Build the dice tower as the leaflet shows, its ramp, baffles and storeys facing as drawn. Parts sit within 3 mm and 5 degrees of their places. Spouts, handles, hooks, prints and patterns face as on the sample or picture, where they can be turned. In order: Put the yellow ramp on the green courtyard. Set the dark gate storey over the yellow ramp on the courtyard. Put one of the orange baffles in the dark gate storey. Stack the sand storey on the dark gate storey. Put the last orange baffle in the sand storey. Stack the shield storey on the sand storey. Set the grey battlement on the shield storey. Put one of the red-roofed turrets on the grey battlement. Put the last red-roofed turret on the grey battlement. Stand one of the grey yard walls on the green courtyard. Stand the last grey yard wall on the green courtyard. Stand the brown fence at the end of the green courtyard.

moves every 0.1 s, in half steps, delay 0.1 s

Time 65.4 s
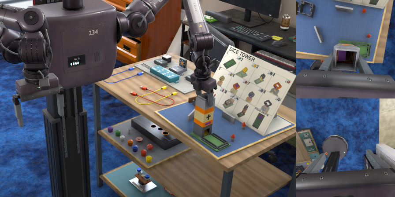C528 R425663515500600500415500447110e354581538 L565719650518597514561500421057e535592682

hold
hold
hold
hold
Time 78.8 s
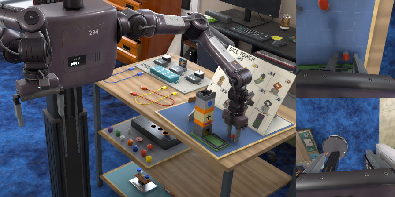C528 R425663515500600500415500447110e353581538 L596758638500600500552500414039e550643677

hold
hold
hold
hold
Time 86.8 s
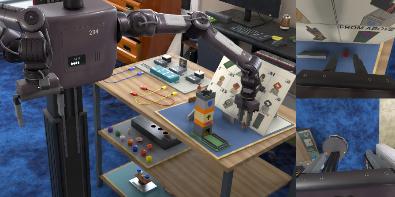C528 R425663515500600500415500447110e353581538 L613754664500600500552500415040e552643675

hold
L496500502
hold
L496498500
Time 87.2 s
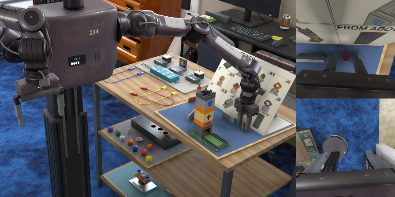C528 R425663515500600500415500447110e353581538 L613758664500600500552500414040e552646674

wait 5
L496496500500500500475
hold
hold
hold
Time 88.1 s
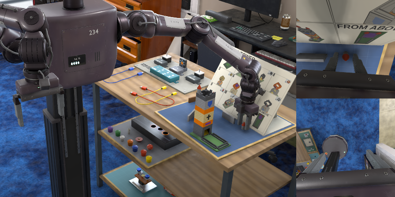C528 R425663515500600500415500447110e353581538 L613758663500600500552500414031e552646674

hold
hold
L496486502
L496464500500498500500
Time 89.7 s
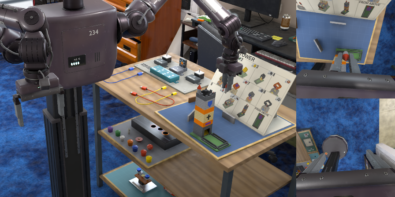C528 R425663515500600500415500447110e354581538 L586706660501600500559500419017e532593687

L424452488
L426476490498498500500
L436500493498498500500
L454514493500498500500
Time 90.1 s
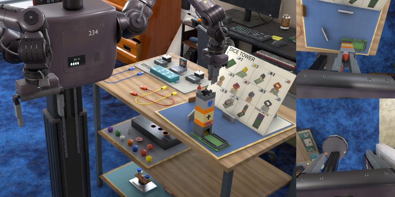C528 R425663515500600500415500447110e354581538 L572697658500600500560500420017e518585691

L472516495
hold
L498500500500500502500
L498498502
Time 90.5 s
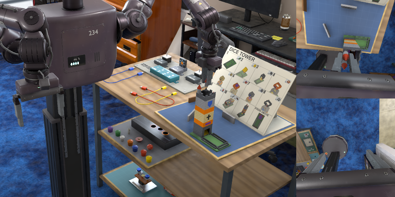C528 R425663515500600500415500447110e354581538 L565700656500600500561500421017e516585692

hold
hold
L496504502500500498500
L496510500
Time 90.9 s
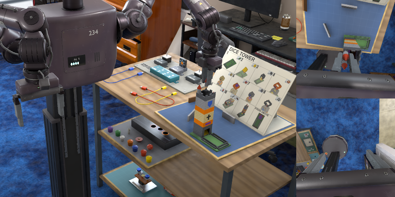C528 R425663515500600500415500447110e354581538 L565700657500600500561501421017e516585692

L496512500
L498510502
L498510502
L498510500
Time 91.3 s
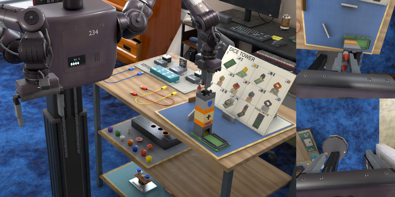C528 R425663515500600500415500447110e354581538 L565703657500600500561500421017e518586692

L498510500
L496510502
hold
hold
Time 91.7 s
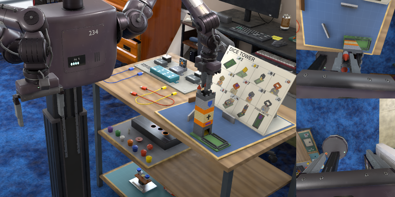C528 R425663515500600500415500447110e354581538 L565705657500600500561500421017e519587692

L498502500
hold
hold
L498502502500500500514
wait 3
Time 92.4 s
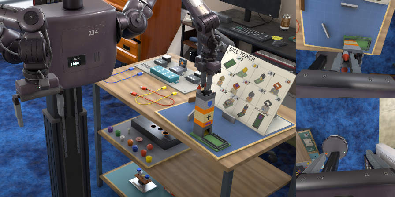C528 R425663515500600500415500447110e354581538 L565705657500600500561500421027e519587692

L498494500
L496476500
L498456502
L506452508500508498500
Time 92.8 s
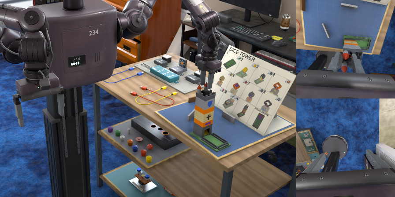C528 R425663515500600500415500447110e354581538 L565702657500600501561500421031e518586692

L520458514500520500500e488496506
L541472527500534500500e506510508
L559490537500544500500e522508494
L563520541500552500500e540510483
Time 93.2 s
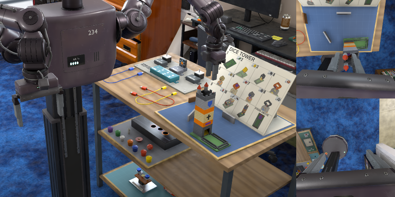C528 R425663515500600500415500447110e354581538 L572695661501600500545500411031e515585693

L559544539500556500500
L551558533500556500500
L545566531500556500500
L541572529500556498500e559532473
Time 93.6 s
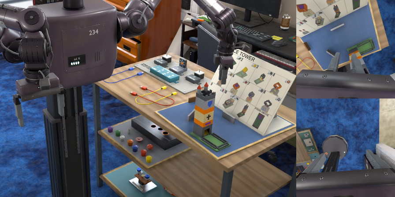C528 R425663515500600500415500447110e354581538 L584703668500600500509500400031e525588689

L537574527500556498500
L533576525500556498500
L532578521500556498500
L530580521500556500500
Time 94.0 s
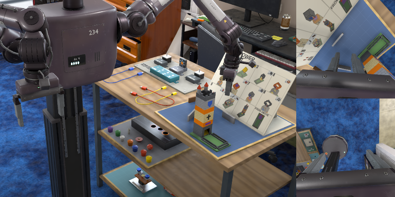C528 R425663515500600500415500447110e354581538 L594722674500600500462500408031e538597684

L528580519500556500500
L522576514500552498500
L514568512500546498500
L508554506500536498500
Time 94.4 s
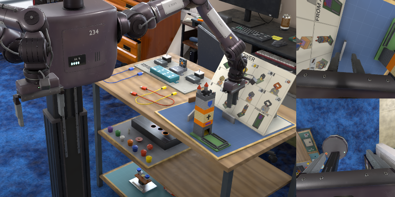C528 R425663515500600500415500447110e354581538 L600740678499600500428499431031e547612680

L502538504500526498500
L498516502500514498500
hold
L498498500
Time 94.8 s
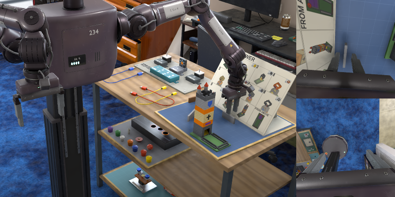C528 R425663515500600500415500447110e353581538 L601747679500600500417500444031e549620680

L498498500
L498502500
L498520500
L498538500
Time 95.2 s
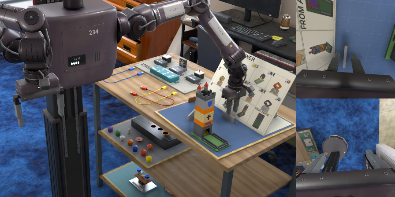C528 R425663515500600500415500447110e354581538 L601748679500600500417500444031e549620680

L498542500
L498536502
L498520502
hold
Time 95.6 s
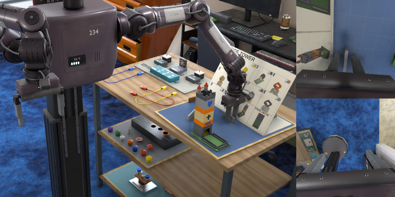C528 R425663515500600500415500447110e354581538 L601757679500600500417500444031e550629680

hold
hold
L496498500500500500476
hold
L498498500
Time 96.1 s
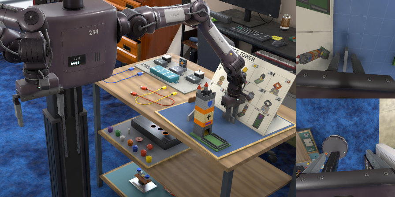C528 R425663515500600500415500447110e353581538 L601757679500600500417500444031e550630680

hold
hold
hold
L498496500
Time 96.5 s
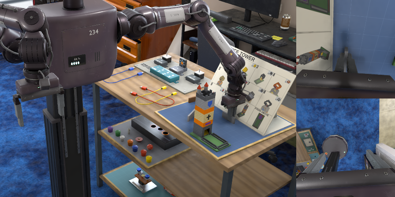C528 R425663515500600500415500447110e354581538 L602757678500600500417500444007e550630679

L500482492
L502466480502500500500
L505464456502498500500
L507470430502498502500
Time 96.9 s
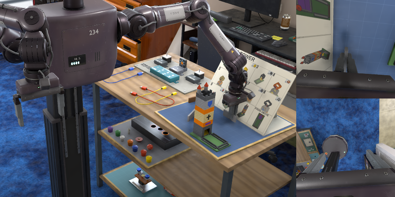C528 R425663515500600500415500447110e354581538 L602753675500600501418500443007e550627679

L506474414502498502500
L502478408502496502500
L492486408504496502500
L482496408
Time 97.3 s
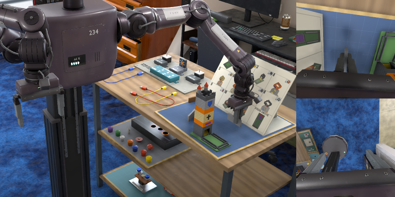C528 R425663515500600500415500447110e354581538 L604748656498600502419500441007e551630679

L468504415502498502500
L456508429
L441508453502496500500
L433508475502496502500
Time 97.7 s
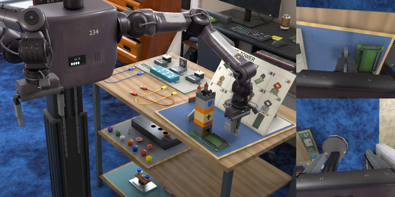C528 R425663515500600500415500447110e353581538 L598749640497600504420500440007e551639676

L440506489
L454506495
L476502499
L490500500
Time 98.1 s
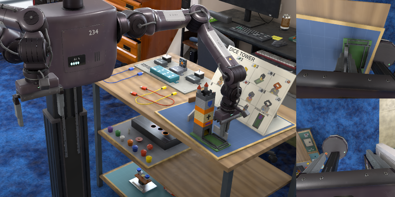C528 R425663515500600500415500447110e353581538 L585751636496600505421500439007e551635678

hold
hold
L498504502
L500508502
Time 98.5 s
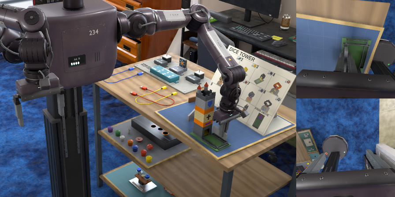C528 R425663515500600500415500447110e354581538 L585752635496600504421500439007e551635678

L500510502
L500508500
L500504498
L502500494500500498500
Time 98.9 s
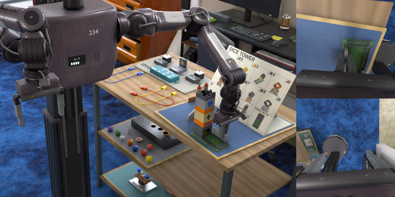C528 R425663515500600500415500447110e353581538 L585754636496600504421499439007e551637677

L500500496
L498502498498500498500
L498504500496500496500
L498504500494500494500
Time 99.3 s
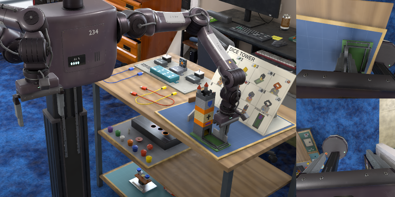C528 R425663515500600500415500447110e354581538 L585755635497600504421500439007e551638677

L498502502494500496500
L496502502494500498500
L496502502498500498500
hold
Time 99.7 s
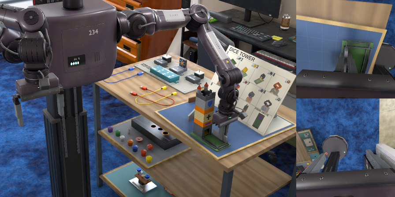C528 R425663515500600500415500447110e354581538 L585755635500600500421500439007e551635678

hold
L498500502500500500521
hold
hold
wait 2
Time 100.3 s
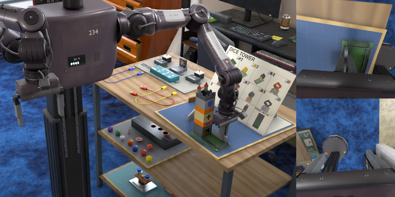C528 R425663515500600500415500447110e354581538 L585756635500600500421500439007e551635678

L496500500
L496494500
L496474502
L500456506500498500500
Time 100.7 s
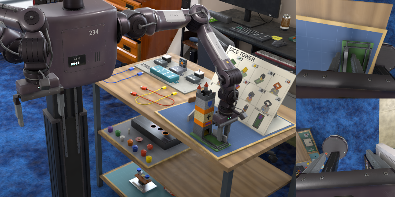C528 R425663515500600500415500447110e354581538 L585756635500600500421500439028e551635678

L512460522500484500500
L523472541500470500500
L535482561500456500500
L542486577500448500500
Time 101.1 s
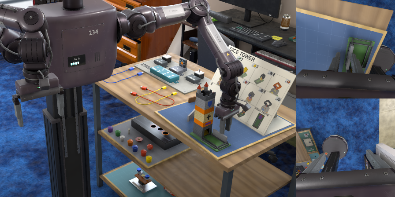C528 R425663515500600500415500447110e353581538 L588748640500600500428500430028e551626679

L542486585500444500500
L536486585500442498500
L526488589500442498500
L518488590500444500500
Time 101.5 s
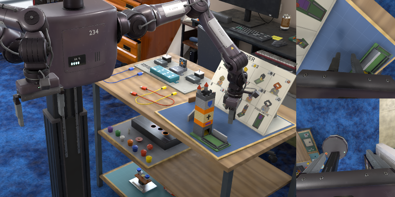C528 R425663515500600500415500447110e354581538 L598745658500600500464500407028e550621679

L502490592500444500500
L484494590500444500500
L458500579500442500500
L435502565500442498500
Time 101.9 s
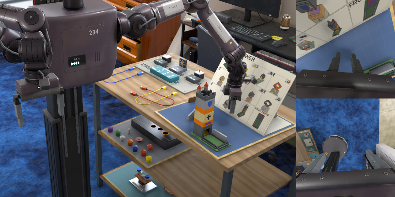C528 R425663515500600500415500447110e353581538 L600744675500600500502500400028e548616681

L417504546500444498500e476470521
L409504530500442500500
L406504516500442500500
L404504508500444500500
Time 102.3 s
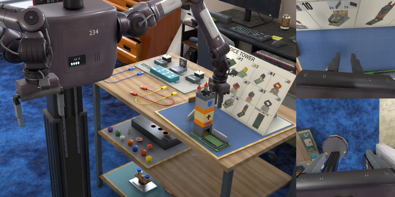C528 R425663515500600500415500447110e354581538 L582745689500600500550500413028e543609685

L410506502500446502500
L418506500500452502500
L436506499500462500500
L454504497500474500500
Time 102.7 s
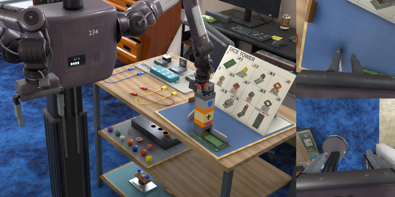C528 R425663515500600500415500447110e354581538 L565746690500600500578500437028e539605688

L476502499500486500500
L492500500
hold
hold
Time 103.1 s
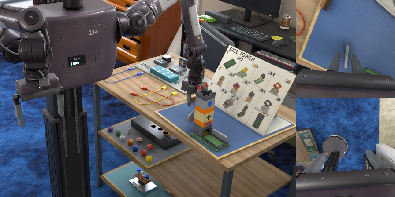C528 R425663515500600500415500447110e354581538 L557747689500600500587500451028e538604688

L500520498
L504540496
L502544498
L500538500
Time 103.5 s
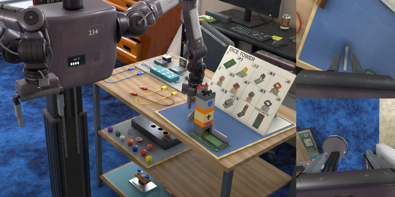C528 R425663515500600500415500447110e354581538 L558752689500600500587500451028e540609688

L498522500
hold
hold
hold
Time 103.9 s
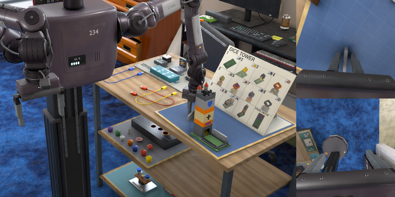C528 R425663515500600500415500447110e354581538 L558758689500600500587500451028e542613687

L498498502500498500479
hold
L498498500500500500500
hold
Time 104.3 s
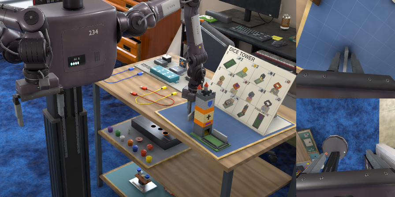C528 R425663515500600500415500447110e354581538 L558757689500600500588500452028e542613687

hold
hold
L500496500500502500500
L510484498500506500500
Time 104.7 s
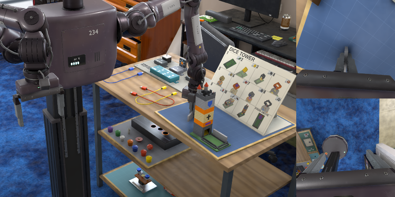C528 R425663515500600500415500447110e354581538 L558757689500600500587500452007e542613687

L526470497500514500500
L552470489500528500500
L576476484498540500500
L590480478498546500500
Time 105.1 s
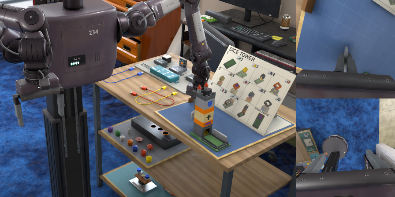C528 R425663515500600500415500447110e354581538 L565753688499600500581501441007e542611687

L595482474500548502500
L593482468500548502500
L591482464498548500500
L587480458498548500500
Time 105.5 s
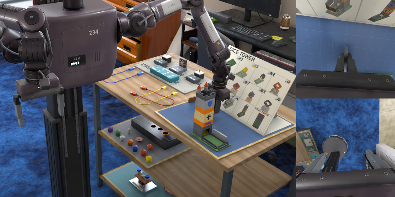C528 R425663515500600500415500447110e354581538 L586749681498600500554501416007e545615684

L583480450500548500500
L575480438500550500500
L562482427500550500500
L534482421500546500500
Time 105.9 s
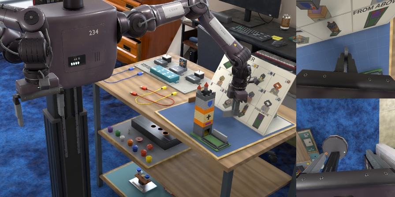C528 R425663515500600500415500447110e354581538 L603745672497600499524500403007e549625681

L504484416500546502500
L470486417502548502500
L442490423502548500500
L425496430500548500500
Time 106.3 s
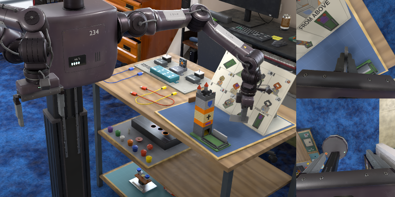C528 R425663515500600500415500447110e353581538 L607742651496600501483500401007e551634677

L417504436500548502500
L415514442500548502500
L417524446500548502500
L421528452500546502500
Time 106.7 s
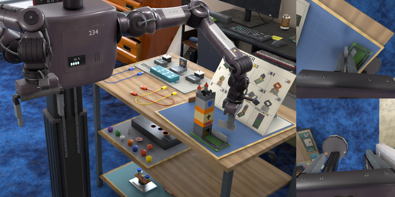C528 R425663515500600500415500447110e353581538 L592742638496600503452501412007e551631679

L427528458500542502500
L445526471500532502500
L462522481500522500500
L480512492498512500500
